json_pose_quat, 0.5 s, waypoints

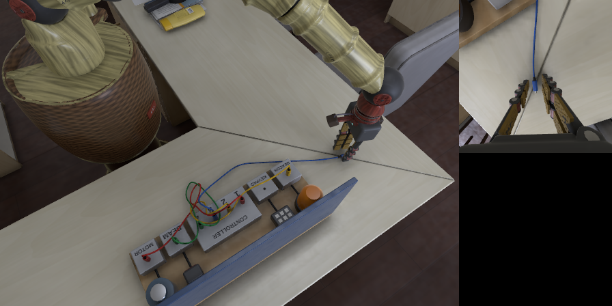R 821 -10 39, -1 0 -100, -37 93 0, 30. Base. Camera 634 -512 814, -16 47 -87, 97 24 -5
{"arm": {"position": [0.821, -0.010, 0.039], "rotation": [0.004, 0.190, -0.982, 0.001], "gripper": 0.030}, "base": [0.000, 0.000, 0.000]}

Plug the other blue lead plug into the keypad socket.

{"arm": {"position": [0.822, -0.013, 0.031], "rotation": [0.002, 0.211, -0.977, 0.000]}}
